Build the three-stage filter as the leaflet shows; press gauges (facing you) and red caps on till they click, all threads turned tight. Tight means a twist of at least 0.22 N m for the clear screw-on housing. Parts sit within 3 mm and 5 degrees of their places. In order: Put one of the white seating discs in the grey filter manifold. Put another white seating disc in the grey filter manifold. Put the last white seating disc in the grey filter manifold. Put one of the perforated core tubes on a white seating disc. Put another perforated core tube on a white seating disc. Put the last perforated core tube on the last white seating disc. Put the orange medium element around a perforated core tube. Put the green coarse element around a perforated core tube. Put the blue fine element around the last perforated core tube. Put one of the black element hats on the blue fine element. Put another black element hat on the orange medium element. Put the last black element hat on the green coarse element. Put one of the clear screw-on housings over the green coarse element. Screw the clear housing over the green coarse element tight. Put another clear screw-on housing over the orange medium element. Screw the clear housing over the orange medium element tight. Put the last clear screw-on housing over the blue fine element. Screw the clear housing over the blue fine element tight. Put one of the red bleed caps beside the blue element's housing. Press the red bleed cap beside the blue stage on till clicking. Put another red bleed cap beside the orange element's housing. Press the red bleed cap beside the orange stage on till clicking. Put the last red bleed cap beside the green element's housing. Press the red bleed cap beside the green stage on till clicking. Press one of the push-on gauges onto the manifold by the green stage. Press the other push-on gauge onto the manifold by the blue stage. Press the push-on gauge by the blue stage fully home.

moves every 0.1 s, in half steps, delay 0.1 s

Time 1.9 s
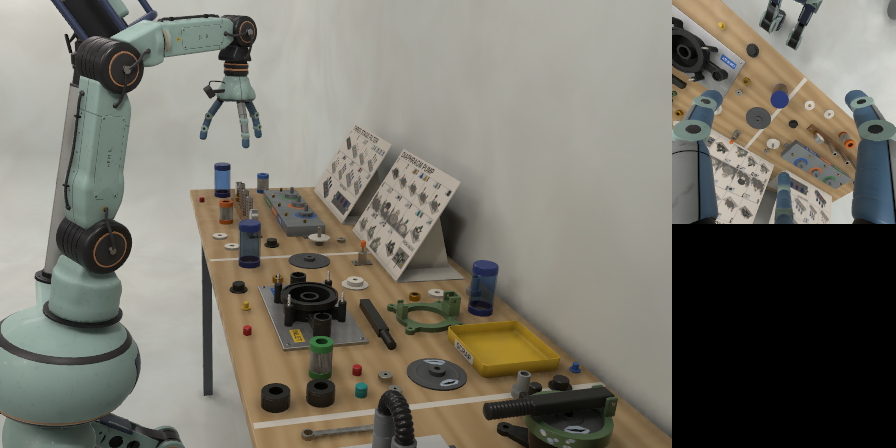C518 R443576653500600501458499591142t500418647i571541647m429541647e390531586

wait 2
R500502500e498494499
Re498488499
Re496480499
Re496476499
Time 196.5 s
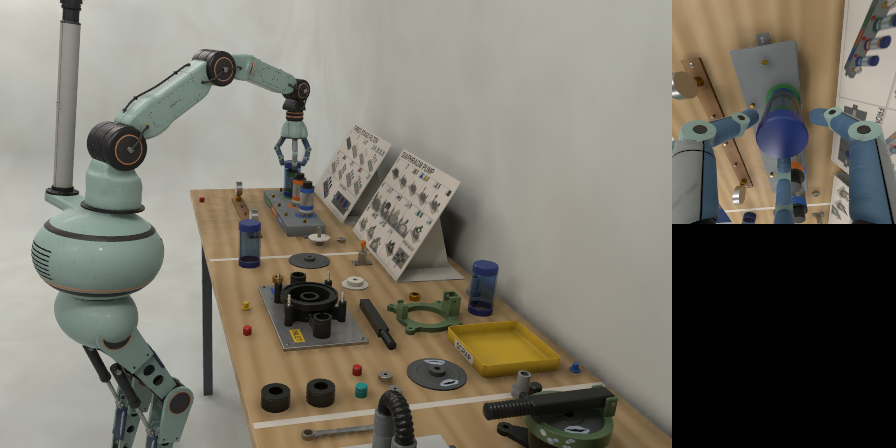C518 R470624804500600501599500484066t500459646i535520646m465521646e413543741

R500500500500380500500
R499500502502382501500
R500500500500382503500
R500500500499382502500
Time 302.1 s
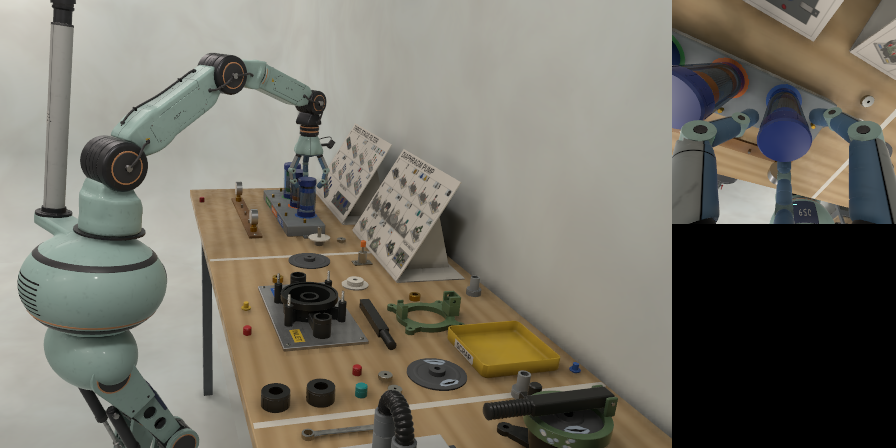C518 R485627751501600500535500406066t500459646i535520646m464521646e428542689

R500500500500402503500
R500502500500402500500
R500500500500402500500
R500500500502402501500
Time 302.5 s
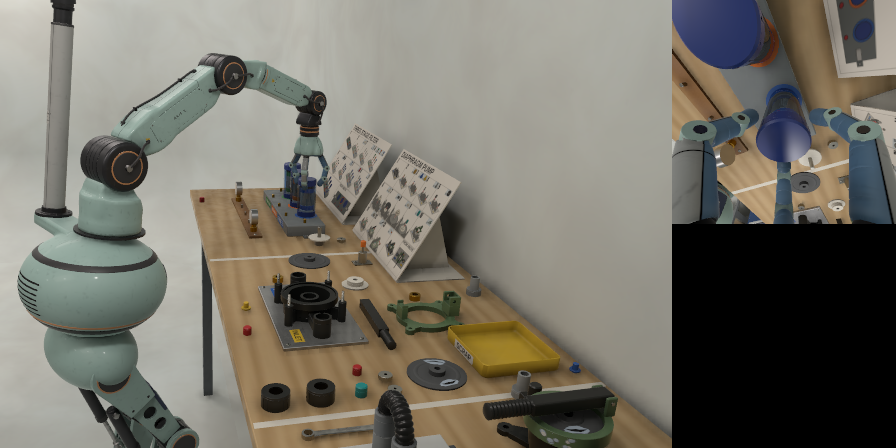C518 R485627751500600500589500455066t500459646i535520646m464520647e428542689

R501500498502402501500
R501500498500400500500
R500500500499400502500
R499500502499400502500
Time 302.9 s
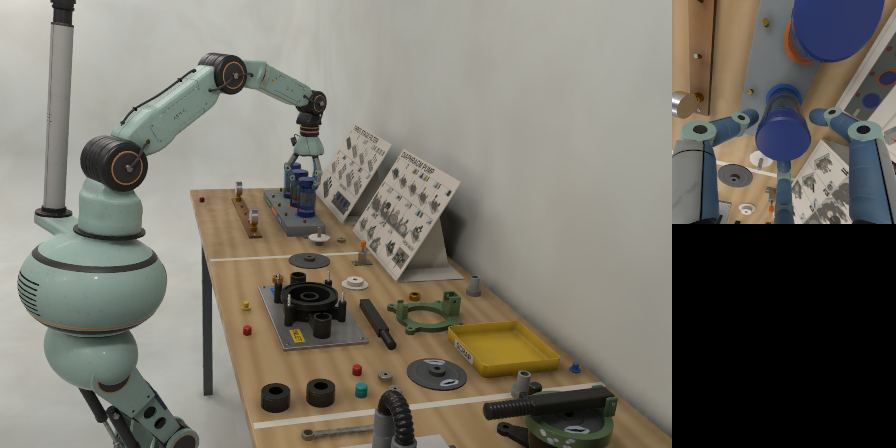C518 R485627751500600500598500518066t500459646i535520646m464520647e428542689

R500500500500400500500
R500500500502402501500
R500500500502402501500
R500502500500408500500
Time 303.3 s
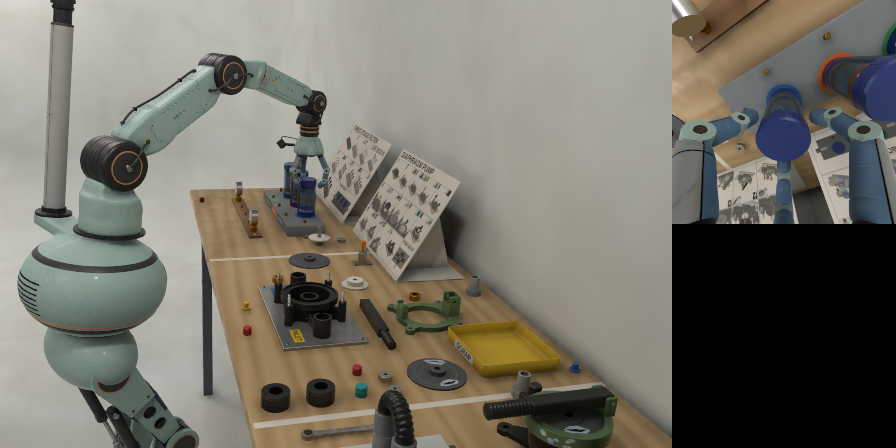C518 R485627751500600500552500585066t500459646i535520646m464520647e428542689

R500500500500442500500
hold
hold
hold
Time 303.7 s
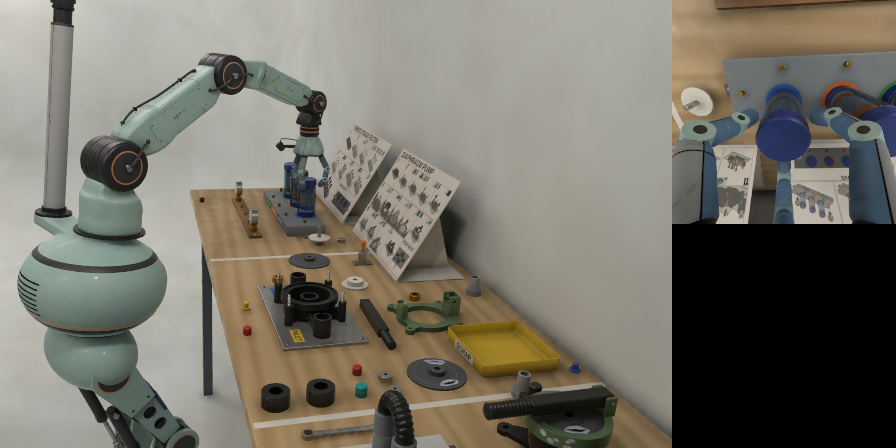C518 R485627751500600500529500596066t500459646i535520646m464520647e428542689

Rt500504500i496498500m504498500
R500500500500502500500
R500500500500506500500t500504500i496498500m504498500
R500500500500510500500t500504500i496498500m504497500
R500500500500518500500t500504500i496498500m504497500
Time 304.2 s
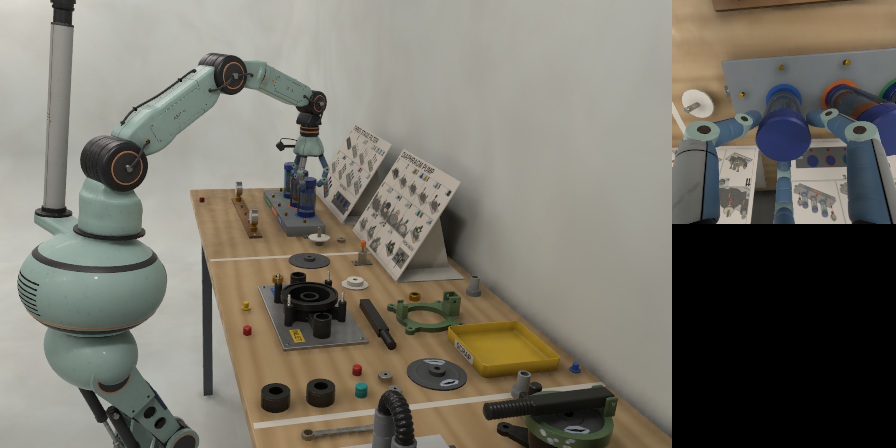C518 R485627751500600500531500595058t500463646i532519646m468519647e428542689

R500500500500532500500t500499500i496498500m504497500
R500500500498564499500t500503500i495497499m505497499
R500502500498594499500t500512496i484491494m515491494
R500502500500606500500t500521493i475486489m525485488
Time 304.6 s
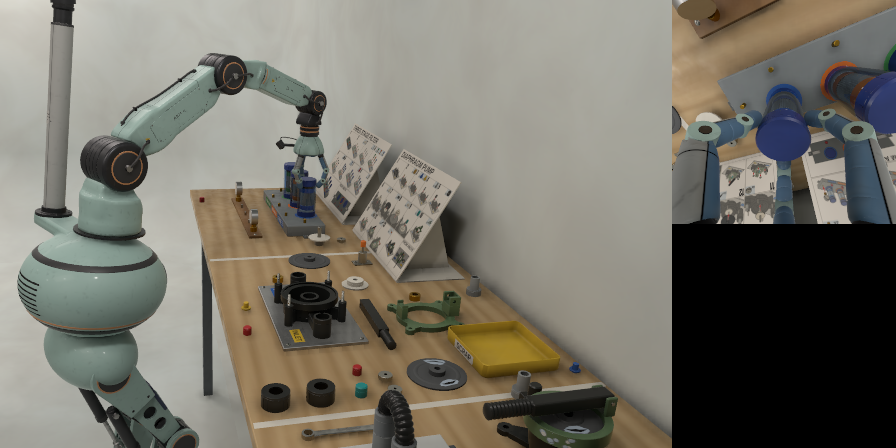C518 R485627751500600500571500571053t500465646i530516646m470517647e428542689

R500500500500610500500t500522492i473486487m528484486
R500500500500610500500m527484487
R500500500500610497500
R500500500500610497500t500520493
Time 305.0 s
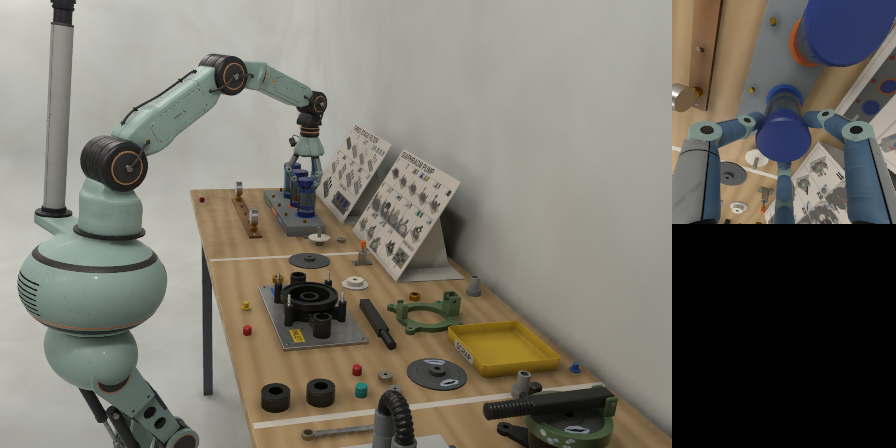C518 R485628751500600500600500506051t500466646i529516646m471517646e429542689

R500500500500612500500i473487488
R500500503500610500500
R500500503498612499500i471490488m523481488
R502500501500612497500i468494488m521476488
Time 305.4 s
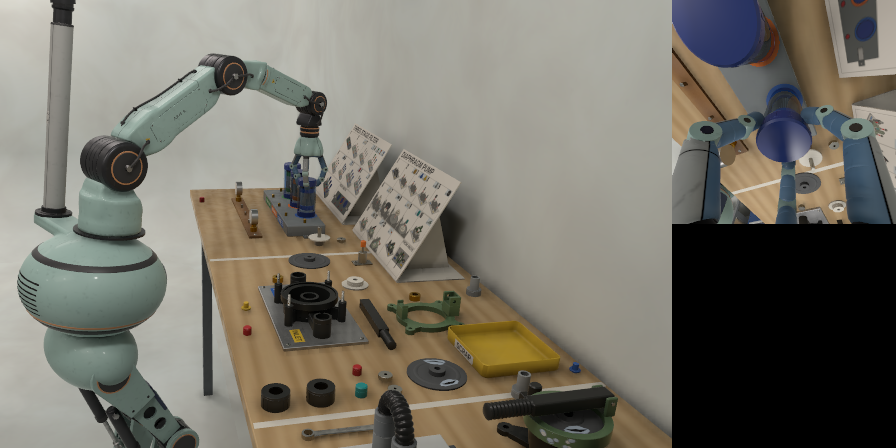C518 R485628751500600500565500424051t500467646i532507645m478526645e429542689

R500498500500604497500i468501489m517469488
R497498498500568500500t500520493i470507491m512463488
R494498498500528500500t500521492i472513492m507458488
Ri474517493m506456488
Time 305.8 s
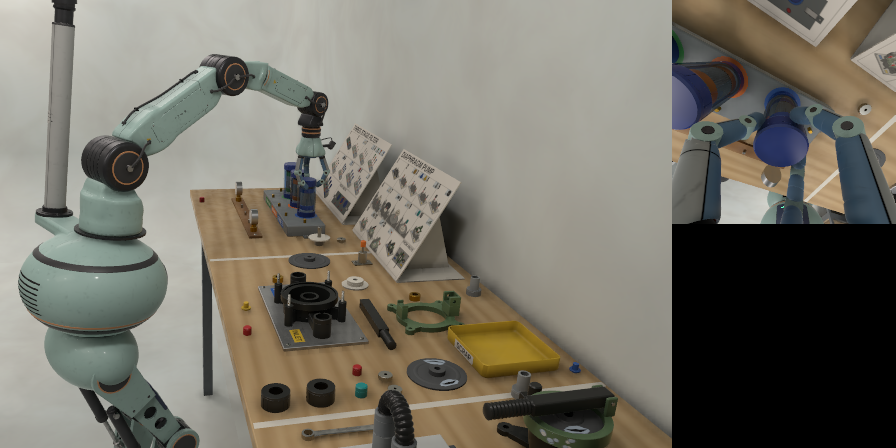C518 R486628751500600501522501403048t500467646i527500643m484532644e429542689

hold
Rt501516494i480513495m510466490
R494498498t500505499i493503499m503488499
R500500500499504502500t500499500i501500500m499500500
Rt500497500i502501500m497501500
